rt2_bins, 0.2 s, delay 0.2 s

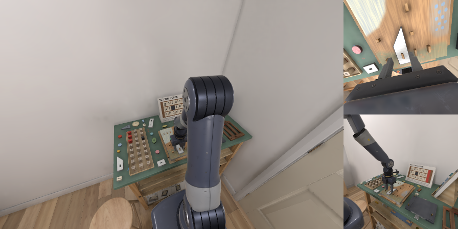R 397 -68 58, 0 1 -100, 0 -100 -1, 45. Base. Camera 20 123 702, 71 -26 -65, -35 -94 0

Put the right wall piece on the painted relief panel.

0 132 166 129 127 128 130 151 128 128 128
